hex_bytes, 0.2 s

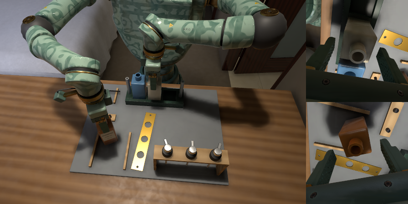R -170 546 322, 0 100 -1, -36 1 93, 76. L -3 557 500, 0 100 -1, -9 -1 -100, 72. Base. Camera 695, -1 82 58, 100 1 0

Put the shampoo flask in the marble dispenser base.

8107FC9427FE7FC7F04F18428195C97FF7FA7AC5FE800800800
